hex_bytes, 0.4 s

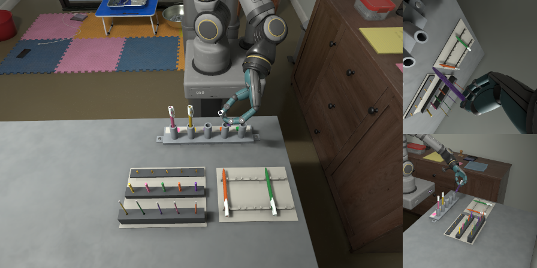R 51 430 392, -84 43 -34, 48 27 -83, 7, tips 12 30 104, 20 49 105, 5 49 106. Base. Camera 602, -1 79 62, 100 2 0

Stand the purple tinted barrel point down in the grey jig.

8296658259F05D7A08FFF800800800800800800800800800800800800
